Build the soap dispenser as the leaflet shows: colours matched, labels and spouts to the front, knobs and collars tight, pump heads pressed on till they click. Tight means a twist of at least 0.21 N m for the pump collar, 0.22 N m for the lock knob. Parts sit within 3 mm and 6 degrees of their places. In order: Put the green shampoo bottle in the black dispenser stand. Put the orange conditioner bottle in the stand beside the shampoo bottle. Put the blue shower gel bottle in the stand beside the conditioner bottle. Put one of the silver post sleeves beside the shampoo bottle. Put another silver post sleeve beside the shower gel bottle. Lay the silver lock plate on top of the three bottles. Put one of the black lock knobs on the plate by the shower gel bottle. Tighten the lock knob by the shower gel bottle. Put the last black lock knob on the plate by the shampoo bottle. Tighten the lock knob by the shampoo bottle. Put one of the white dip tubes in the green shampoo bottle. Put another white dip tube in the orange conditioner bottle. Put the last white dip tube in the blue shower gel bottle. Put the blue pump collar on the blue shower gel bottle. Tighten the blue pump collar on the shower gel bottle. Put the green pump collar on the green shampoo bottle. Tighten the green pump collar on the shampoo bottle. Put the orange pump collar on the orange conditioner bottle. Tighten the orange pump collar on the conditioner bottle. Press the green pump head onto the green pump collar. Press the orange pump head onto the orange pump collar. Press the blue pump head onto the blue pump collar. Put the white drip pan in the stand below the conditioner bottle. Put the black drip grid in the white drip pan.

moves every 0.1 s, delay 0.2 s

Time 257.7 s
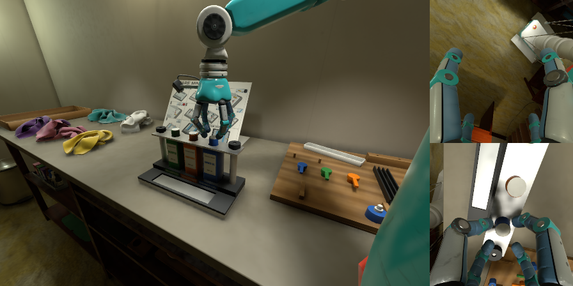C523 R500533351500600500586500551041t500476623i527500623m500530623r476500623e567454347 L399471221500600500570500572126t500573623i573500623m500427623r427500623e384450158 E454523

hold
hold
hold
B499500496
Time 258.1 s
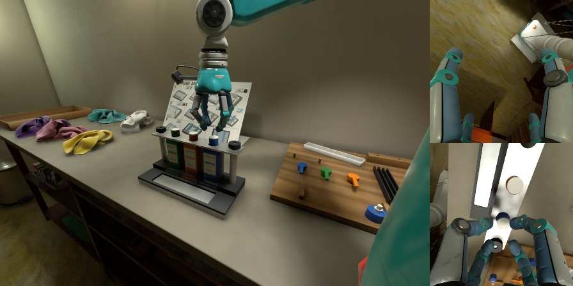C523 R500530350500600500586500551035t500476623i524500623m500524623r476500623e568453346 L399471221500600500570500572126t500573623i573500623m500427623r427500623e384450158 E454523

B495500483
B490500465
R504497498 L503497499 B487500452
B486498449
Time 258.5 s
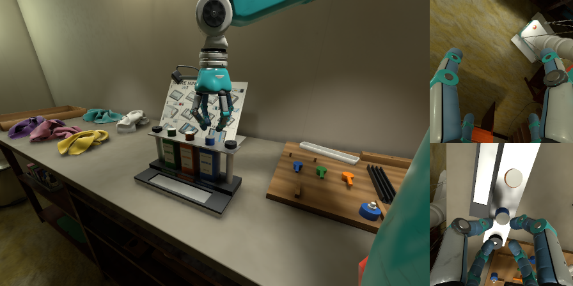C523 R500530350500600500586500551035t500476623i524500623m500524623r476500623e567453347 L399471221500600500570500572126t500573623i573500623m500427623r427500623e385450157 E454523

B488496454
B492495465
hold
L500499499
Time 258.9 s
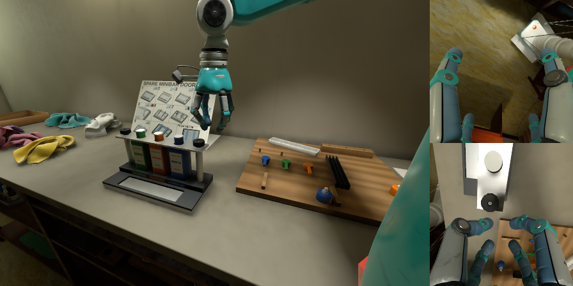C523 R500530350500600500586500551035t500476623i524500623m500524623r476500623e568453346 L399470221500600500570500572126t500573623i573500623m500427623r427500623e383450159 E454523

R499498499 L501499498
R500498499
hold
hold
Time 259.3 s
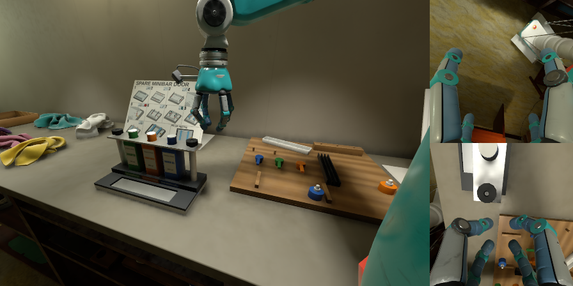C523 R500529350500600500586500551035t500476623i524500623m500524623r476500623e569453346 L399471221500600500570500572126t500573623i573500623m500427623r427500623e384450158 E454523

hold
hold
hold
hold
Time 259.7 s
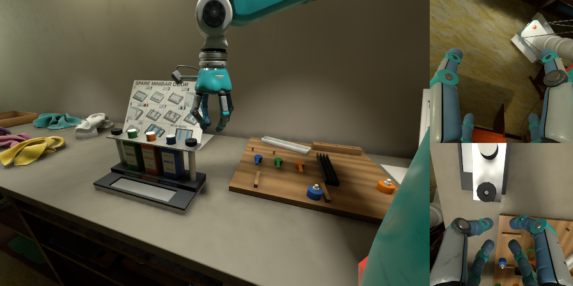C523 R500530350500600500586500551035t500476623i524500623m500524623r476500623e569453346 L399471221500600500570500572126t500573623i573500623m500427623r427500623e384450158 E454523

R512504497500493500500t500495500i505500500m500506500r494500500 B500500500
R524509494500484500500
R537513491500477500500
R543518491500472500500t500498500r498500500
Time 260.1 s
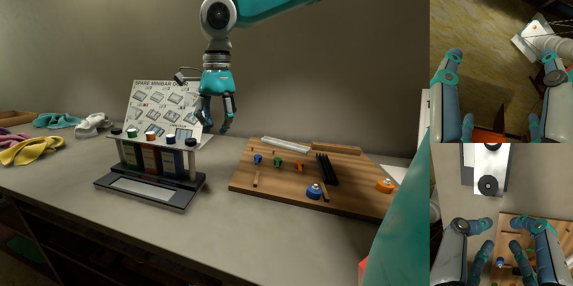C523 R502531350500600500584500555037t500475623i525500623m500525623r475500623e571453345 L399471221500600500570500572126t500573623i573500623m500427623r427500623e384450158 E454523

R546520490500469500500
R547519489501468500500
R548519489501468500500 L501498498
R548519489500468499500
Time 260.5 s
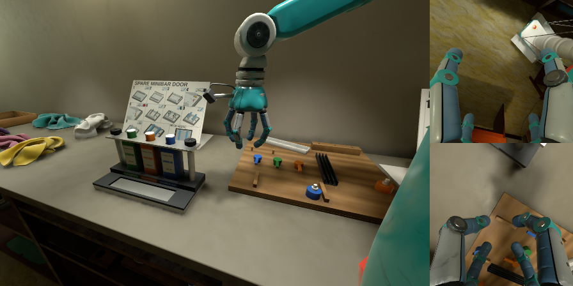C523 R522539345500600500550500586046t500470623i529500623m500530623r470500623e585454341 L399471221500600500570500572126t500573623i573500623m500427623r427500623e384450158 E454523

R548519490500468499500
R548519490500468500500
R547519489500469500500
R544517490500471499500
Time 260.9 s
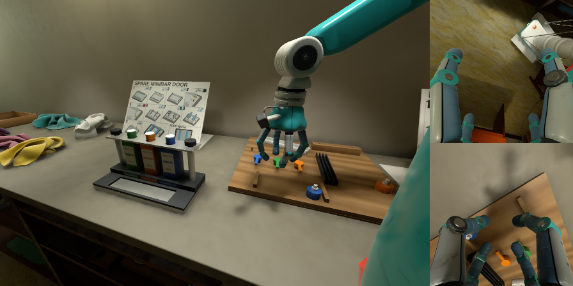C523 R543548341500600500504500600046t500470623i529500623m500530623r470500623e600454332 L399471221500600500570500572126t500573623i573500623m500427623r427500623e384450158 E454523

R535514492500476499500
R525510494500482500500
R514504497500491500500
hold
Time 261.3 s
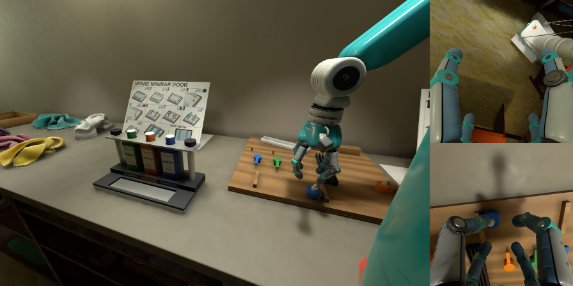C523 R559556337500600500465500594046t500470623i529500623m500530623r470500623e609452324 L399471221500600500570500572126t500573623i573500623m500427623r427500623e384450158 E454523

hold
R500499500500500500500
hold
R500500500
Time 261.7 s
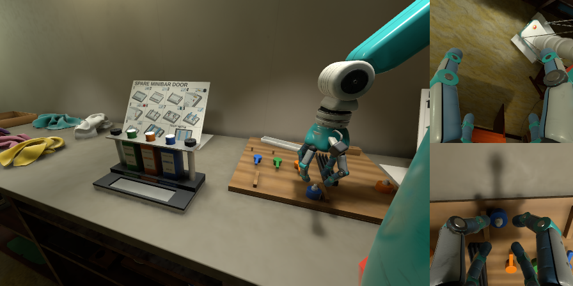C523 R562557336500600500461500592046t500470623i529500623m500530623r470500623e610451322 L399471221500600500570500572126t500573623i573500623m500427623r427500623e384450158 E454523

R498506500
R497514500
R497518499
R498518499
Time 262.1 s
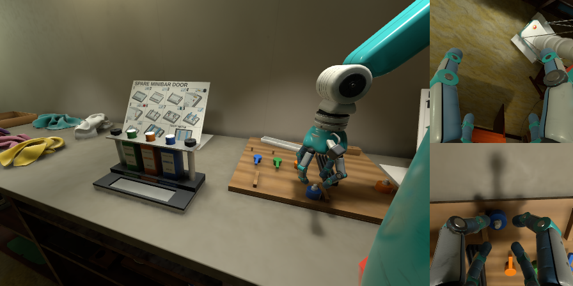C523 R561559337500600500461500592046t500470623i529500623m500530623r470500623e610452324 L399471221500600500570500572126t500573623i573500623m500427623r427500623e384450158 E454523

R500514500
R500510500
R501505499 L501498500
hold
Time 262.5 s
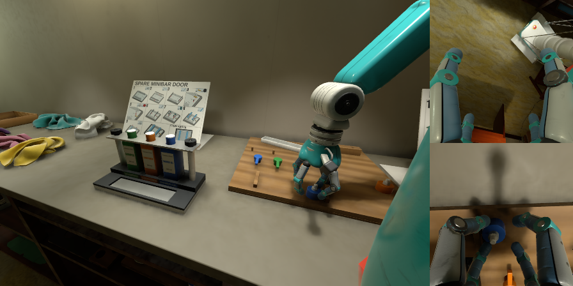C523 R560567336500600500461500592046t500470623i529500623m500530623r470500623e605456329 L399471221500600500570500572126t500573623i573500623m500427623r427500623e384450158 E454523

hold
hold
Rt500505500i496500500m500496500r505500500
hold
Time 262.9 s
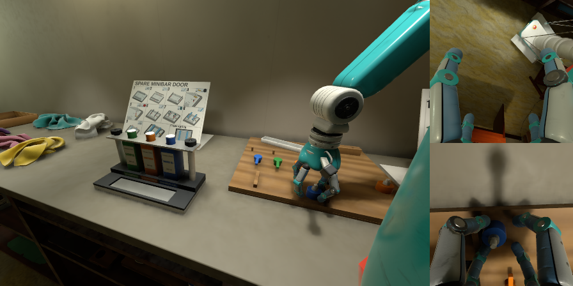C523 R561568336500600500461500592046t500470623i529500623m500530623r470500623e605457330 L399471221500600500570500572126t500573623i573500623m500427623r427500623e384450158 E454523

Rt500505500i496500500m500496500r505500500
Rt500499500i496500500m500496500r499500500
Ri496500500m500496500r499500500
Rt500499500i496500501m500496501
